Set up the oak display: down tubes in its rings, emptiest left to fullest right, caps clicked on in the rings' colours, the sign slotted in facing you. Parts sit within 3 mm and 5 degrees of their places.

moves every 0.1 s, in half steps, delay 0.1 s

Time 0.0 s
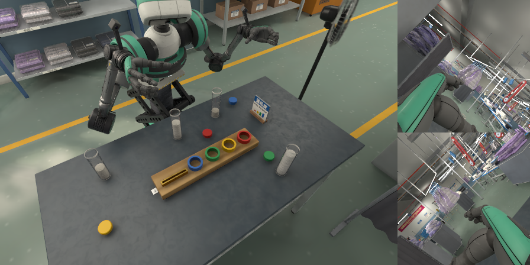C549 R471587383597505477477492403096t515488623i521606624m504606625r487607622l472604602e395665413 L567610482470498405409532528096t515512623i521394624m504394625r487393622l472396602e528690570

hold
R500502500 L500502500
Re499504513 Le485494504
R500502500e499502523 Le475486507
Re497500532 Le466478509
Re496500535 Le463476510
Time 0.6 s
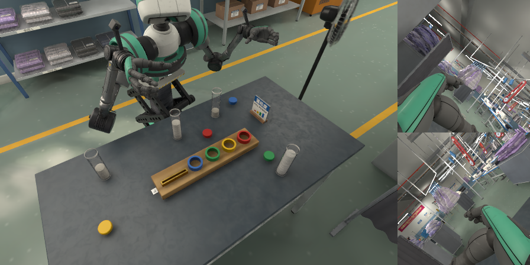C549 R471587383597505477477492403096t515488623i521606624m504606625r487607622l472604602e394666415 L567609482470498405409532528096t515512623i521394624m504394625r487393622l472396602e526689570

R499500502e493498536 Le465474511
R500500500e495496533 L501502498e469476511
R500498500e495496526 L502500501e477480508
Re497496516 L502498501e488488503
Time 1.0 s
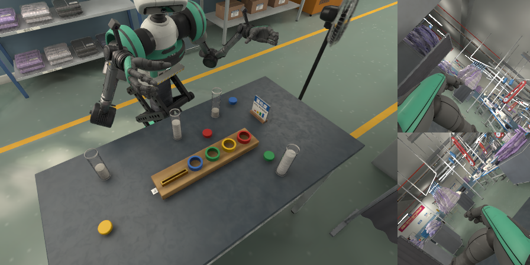C549 R471587384597505477477492403096t515488623i521606624m504606625r487607622l472604602e393665422 L566610482470498405410532528096t515512623i521394624m504394625r487393622l472396602e518684572

L500500500
hold
hold
hold
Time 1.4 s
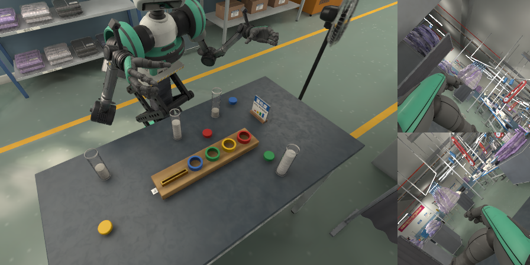C549 R471588384597505477477492403096t515488623i521606624m504606625r487607622l472604602e393665424 L567610482470498405409532528096t515512623i521394624m504394625r487393622l472396602e516682573

hold
B501499497
B503494485
B506487468
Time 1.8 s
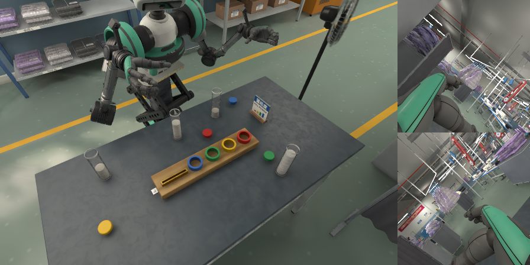C549 R471587384597505477477492403096t515488623i521606624m504606625r487607622l472604602e393665424 L567610481470498405410532528096t515512623i521394624m504394625r487393622l472396602e517682573

B508481452
B510477442
B510475439
B509477444
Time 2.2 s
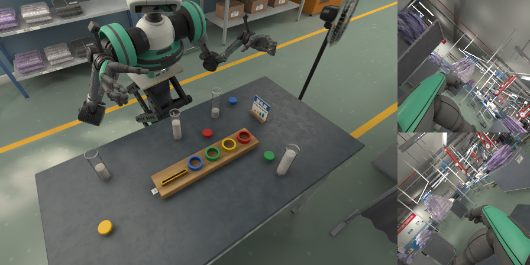C549 R450587373593505464465492407096t515488623i521606624m504606625r487607622l472604602e378665424 L557610458458498409414532540096t515512623i521394624m504394625r487393622l472396602e519682555

B507483457
B505491475
hold
hold
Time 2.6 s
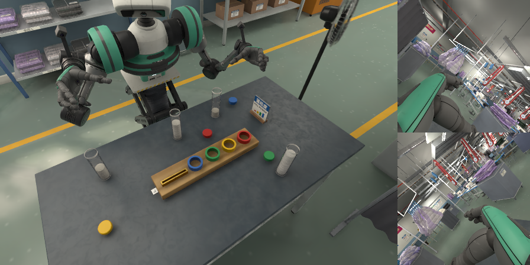C549 R426588365588505453453492412096t515488623i521606624m504606625r487607622l472604602e362665425 L544610435446498416420532551096t515512623i521394624m504394625r487393622l472396602e520682537

hold
hold
hold
hold
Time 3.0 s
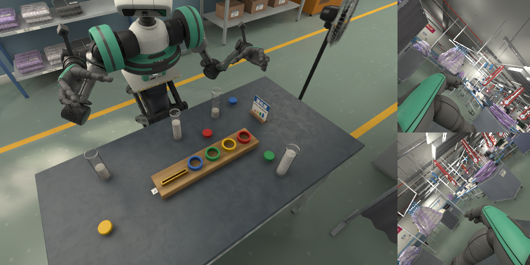C549 R427587366588505453453492412096t515488623i521606624m504606625r487607622l472604602e362665425 L545610436446498416420532550096t515512623i521394624m504394625r487393622l472396602e520682537

hold
hold
hold
hold
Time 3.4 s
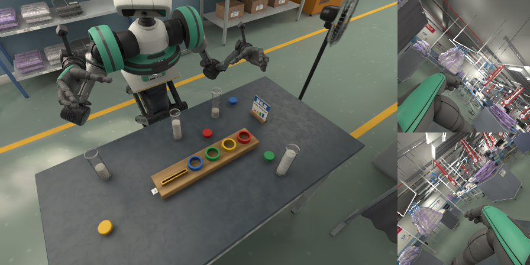C549 R427587366588505453453492412096t515488623i521606624m504606625r487607622l472604602e362665425 L545610436446498416420532550096t515512623i521394624m504394625r487393622l472396602e520682537

E507499
E529496
E559492
E582490
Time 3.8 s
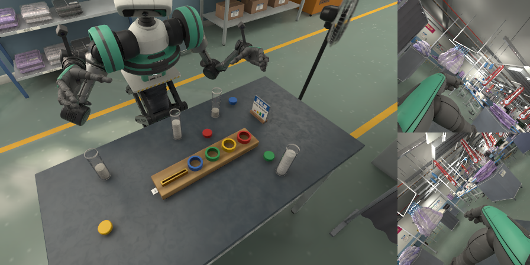C549 R427587366588505453453492412096t515488623i521606624m504606625r487607622l472604602e362665425 L545610436446498416420532550096t515512623i521394624m504394625r487393622l472396602e520682537

E586489
E566492
hold
hold
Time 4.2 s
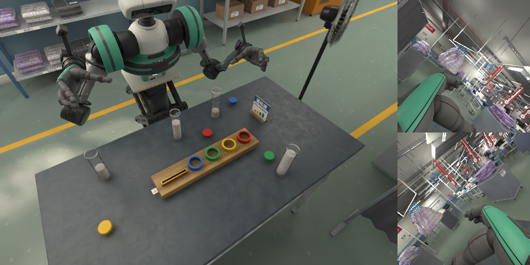C549 R427587366588505453453492412096t515488623i521606624m504606625r487607622l472604602e362665425 L545610436446498416420532550096t515512623i521394624m504394625r487393622l472396602e520682537

hold
hold
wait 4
Li501500500r500511501l500502501
Li502500500m501500500r500542494l502524507
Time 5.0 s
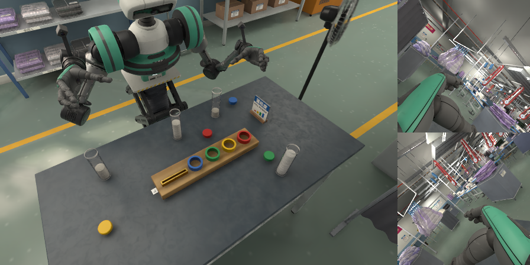C549 R427587366588505453453492412096t515488623i521606624m504606625r487607622l472604602e362665425 L545610436446498416420532550096t515512623i521394624m504394625r487393622l472396602e520682537

Lm502500500r502564467l506554496
Li502500500r503552448l507561468
Lr502524456l504538454
Ll502512463
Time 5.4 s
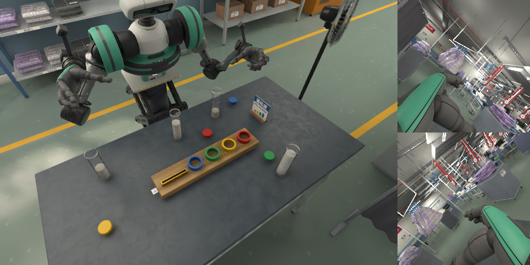C549 R427587366588505453453492412096t515488623i521606624m504606625r487607622l472604602e362665425 L545610436446498416420532550096t515512623i523395624m506394625r490460581l478458587e520682537

Lr500500495l500500483
Lr500499495
Lr500499496
Ri501500500r500489501l500498501
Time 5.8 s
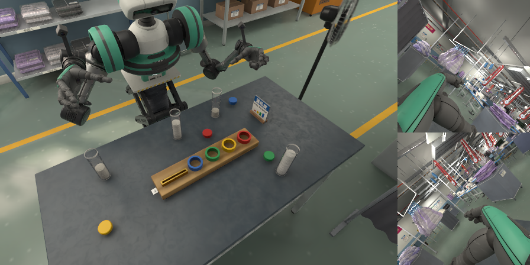C549 R427587366588505453453492412096t515488623i521606624m504606625r487607622l472604602e362665425 L545610436446498416420532550096t515512623i524395624m506394625r490460568l478461560e520682537

Ri502500500m501500500r500458494l502476507
Rm502500500r502436467l506446496
Ri502500500m502500500r503449447l507439468
Rr502476456l504462454
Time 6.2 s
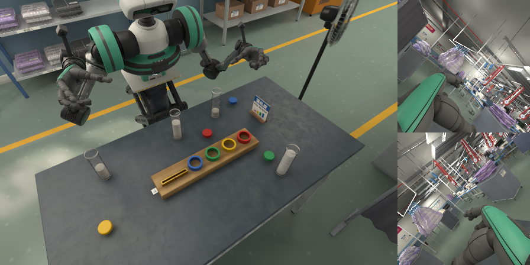C549 R427587366588505453453492412096t515488623i523606624m505606625r488551603l476564606e362665425 L545610436446498416420532550096t515512623i524395624m506394625r490460567l478461560e520682537

Rl502488463
Rl500500483
Ri500498501r500501495l501500494 Li500502500
R511506505503498507500t500506501i500491501m500494500 L491502506504504493500t500494501i500509501m500506500
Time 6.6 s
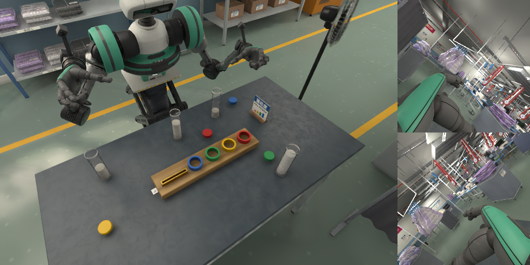C549 R427587366588505453453492412096t515488623i524605624m506606625r490539570l478539561e362665425 L545610436446498416420532550096t515512623i524395624m506394625r490460567l478461560e520682537

R528516508506494518500t500511501i500486501m500488500 L479508515512512484500t500489501i500514501m500512500
R541522514505490526500t500511501i500488500m500488500 L470512521518518476500t500489501i500514501m500512500
R548528518507488530500t500513500i500490499m500488500 L467514522520520472500t500487500i500512500m500512500
R550532522509486534500t500511500i500496500m500489500 L465514523520520472500t500489500i500504500m500511500
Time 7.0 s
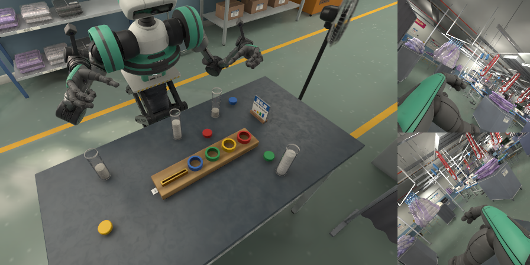C549 R433592368588519457459489410079t515499624i524591625m506595625r490540566l479539559e360661423 L540612439439513422429537561078t515501624i524410626m506406625r490460567l478461560e523679541

R550534522509486534500t500506500i500495500m500495500 L463512522520520472500t500495500i500503500m500505500
R547534522509486534500t500501500i500499500m500499500 L464512520520520472500t500499500i500500499m501500500
R548532525509486534500t500507500i500495500m500498500r500500499e487438471 L466512521520520472500t500493500i500504500m500502500r500500499l501499499
R547532527509486534500t500502500i500499500r500499500 L465514523520518472500t500498500i500501500
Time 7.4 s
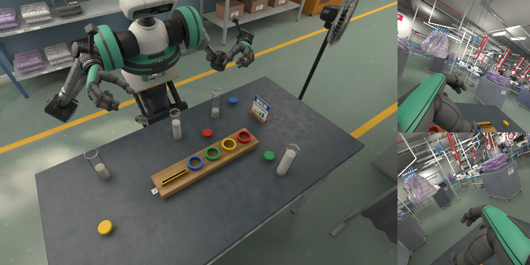C549 R444600373584544468471487405065t515507624i524586625m506588625r490540566l479539559e356651417 L532616444434537435447539575066t515494624i524414625m506412625r490460567l478461560e530674546

R546534529509488534500t500506500i500496500m500496500r500500499 L463514522520518472500t500494500i500503500m500504500
R546536529509488534500t500498500i500501500m500499500r500500501 L465520518521520473500t500501500i500499500m500501500
R546534529508486533500r500501500 L473528514521520473500l500500501
R546536529508486533500r500500501 L480534509520520472500
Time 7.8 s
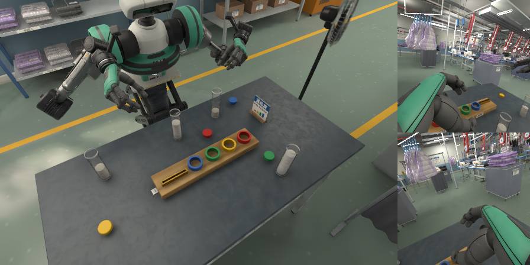C549 R453608379573565479483487402058t515510624i524583625m506584625r490540566l479539559e359639410 L524621450436559451467536587058t515489624i524416625m506415625r490460566l479461559e537667548

R546538529509486534500t500499500r500500499 L484538507520520472500
R544540528509486534500e557480469 L488542504520520472500t500501500
R541542525509486534500e542468474 L490544501520520472500
R536548522508486533500e529462480 L491544499520520472500
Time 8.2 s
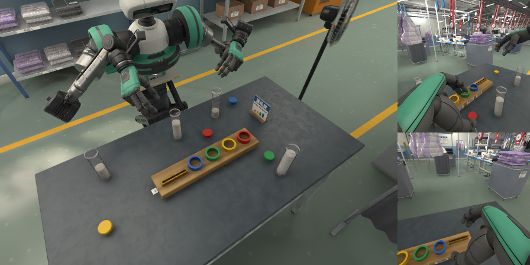C549 R462618385556583490495491401061t515509624i524585625m506585625r490540566l479539559e371636403 L521630451444577470487527595060t515491624i524415625m506415625r490460566l479461560e543660550

R531552519509488531500e521462485 L494542499520518472500
R520554513509488531500e516468489 L494544499519518474500
R513548506508490529500e511474493 L494544499519518474500
R508534503506492518500e507484497 L495544497519518474500
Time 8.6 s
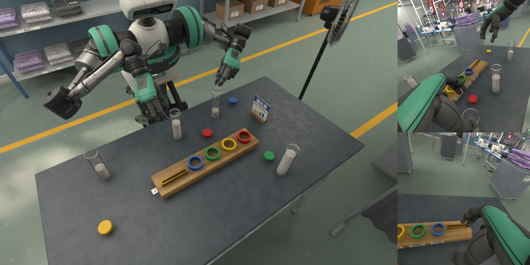C549 R467630389535594500506498400061t515509624i524585625m506585625r490540566l479539559e376628399 L520641452458590490505513599061t515491624i524415625m506415625r490460566l479461560e550651549

R503514502503496507500 L495542497519518474500
L497532498514514481500
R498498499500500500500 L498512499
hold
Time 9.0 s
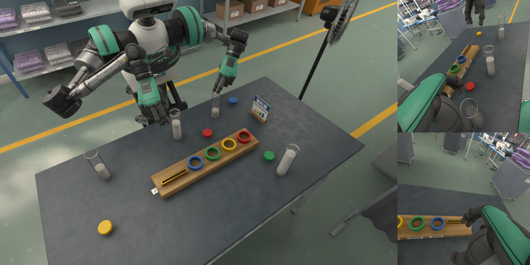C549 R468633389530595503508500400061t515509624i524585625m506585625r490540566l479539559e377626399 L520648452472596505518500598061t515491624i524415625m506415625r490460566l479461560e554644545

hold
hold
L500500500
L501502498
L502512497
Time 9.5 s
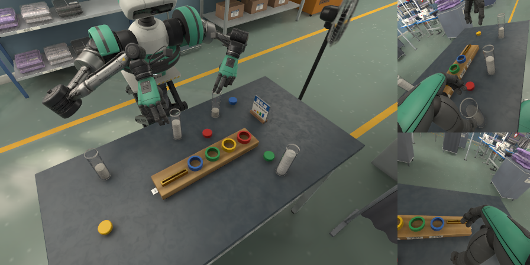C549 R468633389530596502508500400061t515509624i524585625m506585625r490540566l479539559e377626399 L520648452472596505518500598061t515491624i524415625m506415625r490460566l479461560e554644544

L503522495
L502530497
L501534498
L500530500
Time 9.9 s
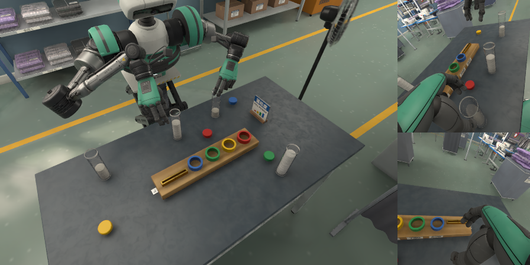C549 R468633389530596502508500400061t515509624i524585625m506585625r490540566l479539559e377626399 L521653451472596505518500598061t515491624i524415625m506415625r490460566l479461560e553646546

L500522500
hold
L500502500
hold
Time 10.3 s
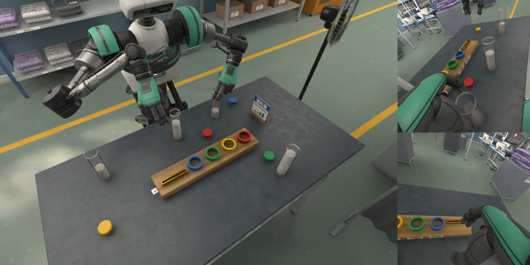C549 R468633389530596502508500400061t515509624i524585625m506585625r490540566l479539559e377626399 L521658451472596505518500598061t515491624i524415625m506415625r490460566l479461560e552647548

hold
R504502519500486500500 L501502503t500497500i500503500m500503500
R507502538500474500500 L501506503t500491500i500509500m500509500
R509500546499466502500 Lt500488500i500512500m500512500
R511500547499464502500 Lt500489500i500512500m500512500
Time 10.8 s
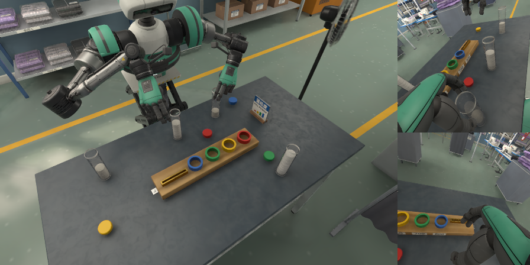C549 R468633393529596505517500402061t515509624i524585625m506585625r490540566l479539559e376626399 L521658451472596505517500598055t515488624i524418625m506418625r490460566l479461560e552647548

R511502547500464500500 Lt500491500i500505500m500505500
R510502549500464500500 Lt500502500i500501500m500501500
R510502549500464500500 Lt500495499i499503499m500502499l500500499
R511506547500462500500 Lt501489498i499506499m500506498r500500497l500500497
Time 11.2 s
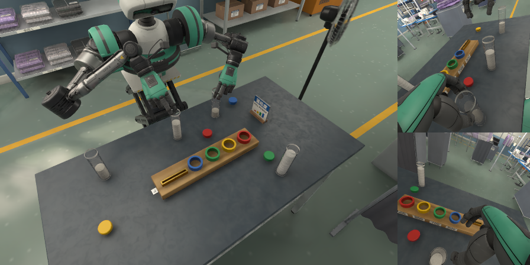C549 R471633404526596512543500410061t515509624i524585625m506585625r490540566l479539559e375628400 L521658451472596505517500598040t515481625i524426626m506427626r490460566l479461560e552647548

R510518541500462500500 Lt501484497i499508499m500507498l501500497
R508530533500464500500 L500496500r500500497
R505540522500464500500e474514512 L500480500500494500500t501483497i499509498m500508498r500500497l501499498
R503544511500464500500 L501460498500486500500i499510498l501500498
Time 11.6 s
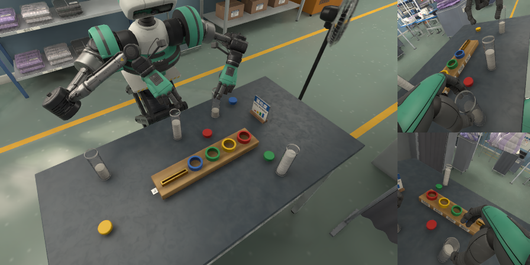C549 R473637413521596518566499425061t515509624i524585625m506585625r490540566l479539559e373631401 L521658451472596505518500598037t515480624i524427626m506428625r490460563l479461557e552647548

R502546504501466498500 L506448490500476500500r500500497l500500498
R502542501501470498500 L513448480500468500500r500500497l500500498
R500524500500482500500 L519458469500466500500
R500508500 L526466462500464500500r500499497l500499498
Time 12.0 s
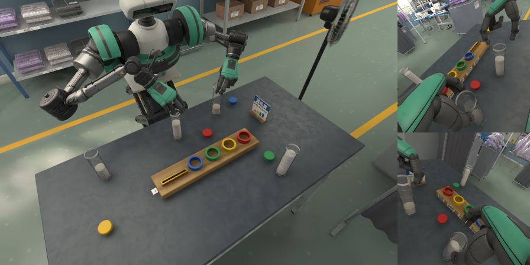C549 R473647414516596522583499444061t515509624i524585625m506585625r490540566l479539559e367634404 L522649449472596500501500600036t515480624i524428626m506430625r490460560l479460554e555643545

L529476457500464500500
L531482454500464500500
L531486451498464499500t502484496r500499499l500499498
L531486451498464499500
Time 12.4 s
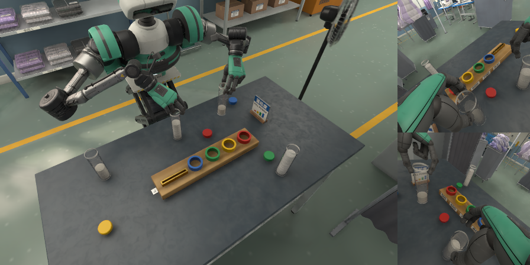C549 R473648414515596523584500446061t515509624i524585625m506585625r490540566l479539559e367634404 L528643440473596493475500597036t514480624i524428626m506430625r490459557l478459552e557642536

L531488454498466499500
L531488454500466500500r499499499
L530488452500464500500
L530486452499464497500
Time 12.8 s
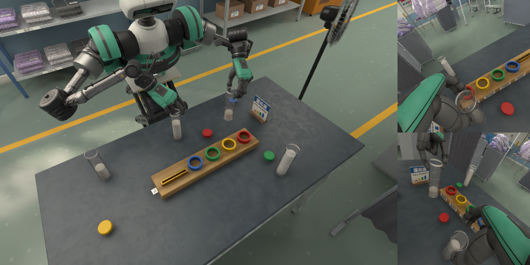C549 R473648414515596523584500446061t515509624i524585625m506585625r490540566l479539559e367634404 L535641429475596486451500587036t515480624i524428626m506430625r490458556l478458551e557642525

L530486452499464497500
L530488452500464500500
L531490451500464500500
L531490451498464499500
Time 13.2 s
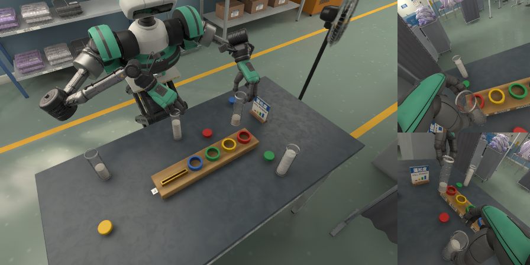C549 R473648414515596523584500446061t515509624i524585625m506585625r490540566l479539559e367634404 L542638418480596480429500571036t515480624i524428626m506430625r489458556l478458551e556641512

L530496452498464499500
L529504454498466499500
L521518466498468499500
L513528480500474500500
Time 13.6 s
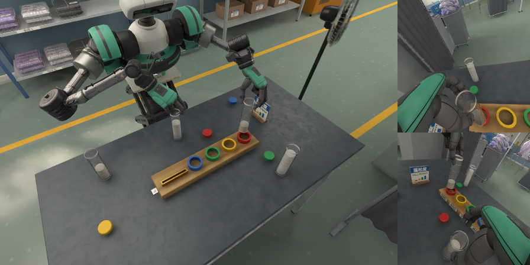C549 R473648414515596523584500446061t515509624i524585625m506585625r490540566l479539559e367634404 L549638408486596476413500550036t515480624i524428626m506430625r489458556l478458551e553639501

L505520492501484498500t503484497r500499500
hold
L500498500
hold
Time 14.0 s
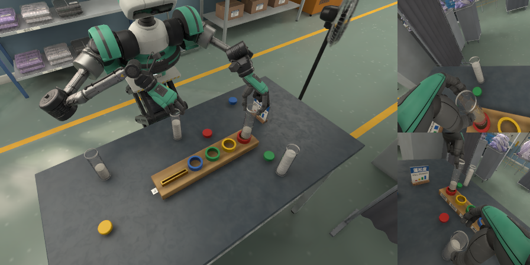C549 R473648414515596523584500446061t515509624i524585625m506585625r490540566l479539559e367634404 L551642405490596474407500538036t516480624i524428626m506430625r490457556l478458551e551640498

L499500502
R498504499 L498502503
R499508497 L497504505
R500510496 L495506504
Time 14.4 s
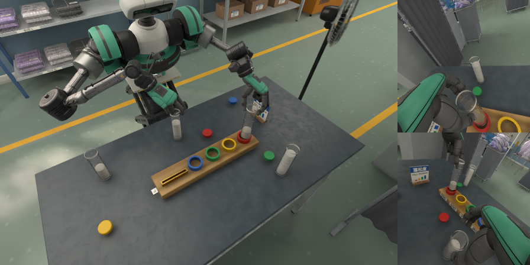C549 R473649414515596523584500446061t515509624i524585625m506585625r490540566l479539559e367634404 L551642405490596474407501538036t516480624i524428626m506430625r490457556l478458551e551640498

R499510494 L495506504
R498510496 L497506505
R498510499 L498508503
R500510500 L499510502
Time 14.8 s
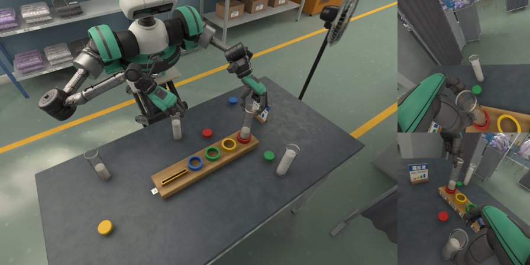C549 R473651413515596523584500446061t515509624i524585625m506585625r490540566l479539559e366635405 L550643406490596474407501538036t516480624i524428626m506430625r490457556l478458551e551641499

R502510501 L500510500
R500510500 L500508500
R499510502 L500508500
R499512502 L500510500
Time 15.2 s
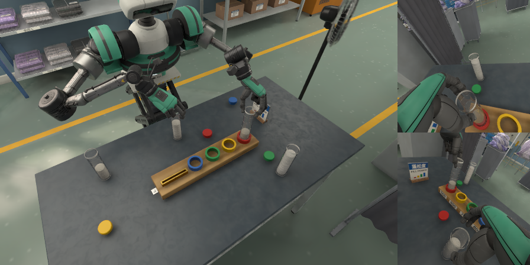C549 R473653413515596523584500446061t515509624i524585625m506585625r490540566l479539559e365636405 L550646406490596474407501538036t516480624i524428626m506430625r490457556l478458551e551642500

R499512502 L499510502
R500510500 L499510502t500484497m500506499
R500510500 L500510500
R500510500 L500510500
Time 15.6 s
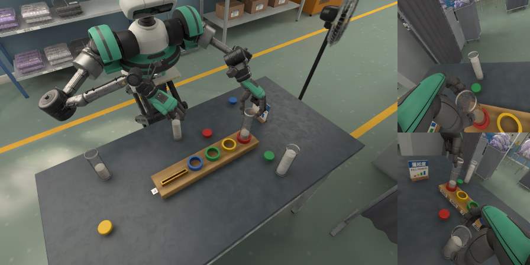C549 R473656413515596523584500446061t515509624i524585625m506585625r490540566l479539559e364636406 L550648406490596474407501538036t515480624i524428626m506430625r490457556l478458551e551643501

L500508500
L498508499
hold
L499504502
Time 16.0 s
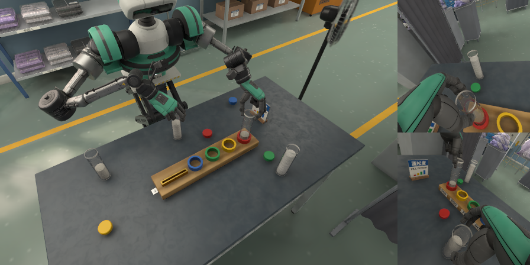C549 R473657413515596523584500446061t515509624i524585625m506585625r490540566l479539559e364637406 L550650406490596474407501538036t515480624i524428626m506430626r490457556l478458551e551644501

hold
hold
R501504498t500503500i500497500m500497500 L500504500500498500500t502488498i499508499m500505499
R501506498t500509500i500491500m500492500 L500502500500496500500t501496500i500503500m500502500
Rt500512500i500488500m500488500 Lt500501500i500499500m500499500
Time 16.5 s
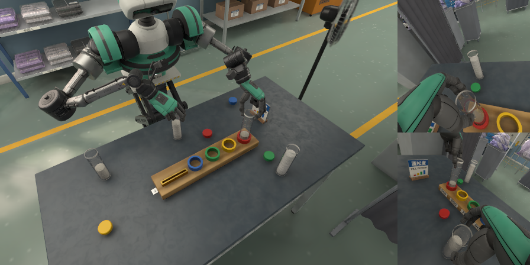C549 R473657413515596523584499446060t515509624i524584625m506584625r490540566l479539559e364637406 L550650406490596474407501537036t515480624i524428626m506430626r490457556l478458551e551644501

R500502500t500511500i500488500m500488500 Li500499500
Rt500509500i500495500m500495500 Lt500501500i500498500m500498500
Rt500498500i499500500m500498500 L500498500t500502500i500498500m500497500
Rt500504499i499498499m500498499 L500478500t500506500i499494500m500492500r500501501l500501501
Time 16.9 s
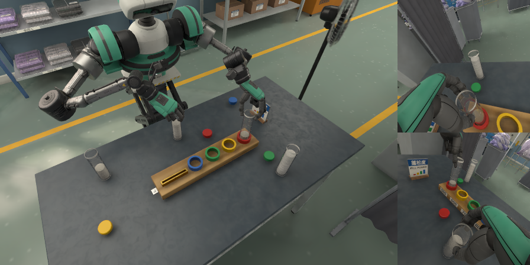C549 R473658413515596523584500446039t515519625i524573626m506573626r490540566l479539559e364637406 L550650406491596474407501536040t515482624i525426626m506428626r490457556l478458551e551644501

Rt501510498i499494499m500494498r500500497l500500498 L501456498t500510500i499490500m500487500r500500503e504476486
Rt501516497i500492499m500493498l501500497 L508446491499500502500t500508500r500502506l501502505e503470480
R500496500r500500497 L519450477496500502500m500494500r500501503l501501504e500472477
R501476498500506500500t501516497i499491499m500492498r500500497l501501497 L539462453493500503500t500501500r500503504l501501506
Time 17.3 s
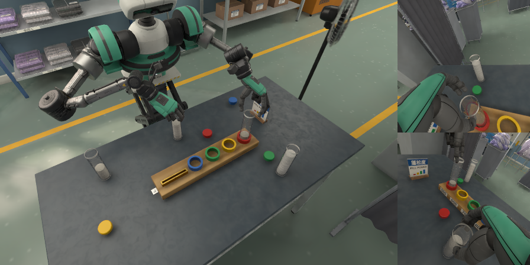C549 R473658413515596523584500446038t515519624i524572625m506572625r490540564l479539558e364637406 L550643405490596473407501536059t515490624i524417626m506416626r490458559l478460552e551640498

R506452494500512500500t501516497i499491498r500500497 L558476433491500504500r500502504
R522438480500522500500l500500498 L571494424488500504500l501501504
R540438466502530501500r500500497l500500498 L576508423488500504500l500500502
R560450450500536500500 L578518424488500504500r500499502
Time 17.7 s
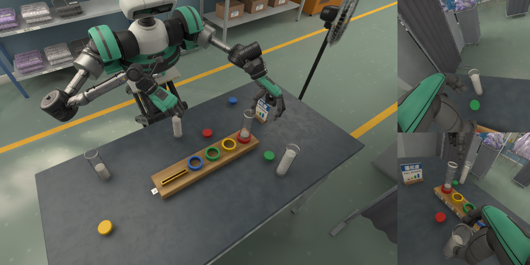C549 R475650411517596521579499438037t515519624i524572625m506571625r490540560l479540555e369636403 L561637392487594468407499537061t515491624i524415626m506415626r490461564l479461559e549635491

R570466440499538502500e589482475 L577524426489498503500
R572476437499538502500t502517497r500501498l500501498 L576528427489498503500
R574478435498538499500 L570530433487500501500
R575480436498540499500 L553536453490500501500
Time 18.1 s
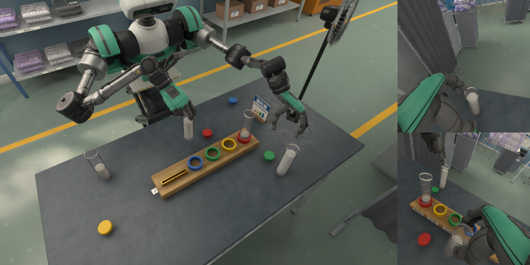C549 R489641399521596517559501420037t515519624i524572625m506571625r490540558l479540553e388632398 L577642376483591462407498537061t515491624i524415626m506415626r490460566l478461560e543630481

R575482436498540499500r499501499l500501499 L531536472493498500500
R573488440498538499500 L515524488
R565496444497534501500
R546514460497528501500r500502499 L502500501
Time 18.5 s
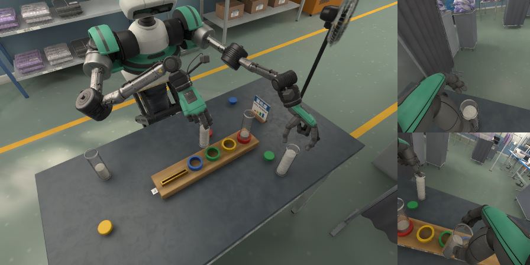C549 R505637385526596510534501406037t515520624i524572625m506571625r490541557l478541551e407628398 L584649368482589458407499537061t515491624i524415626m506415626r490460566l478461560e539626475

R526528476498520499500
R509524489498512499500e506502501
hold
hold
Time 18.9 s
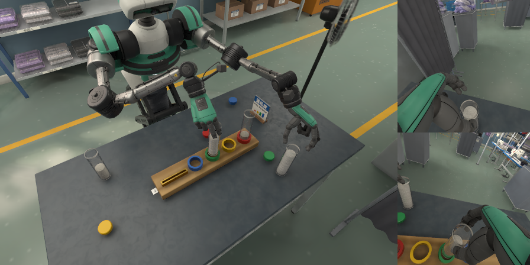C549 R512641379526596505519500402037t515520624i524572625m506571625r490543556l478541551e415627399 L585649368482589457407499537061t515491624i524415626m506415626r490460566l478461560e539627475

hold
hold
hold
R501500503 L498502499
R500502504 L497506501
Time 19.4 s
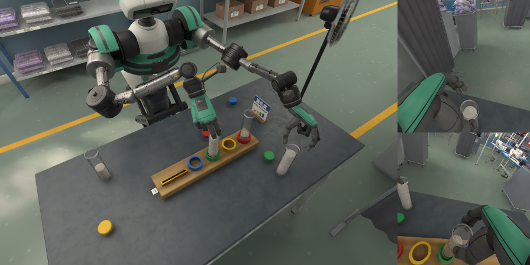C549 R512641378526596505519500402037t515520624i524572625m506571625r490543556l478541551e414627399 L585649368483589457407499537061t515491624i524415626m506415626r490460566l478461560e539627475

R500504507 L494508501
R500506507 L496510502
R500508504 L497510501
R499510502 L500512500
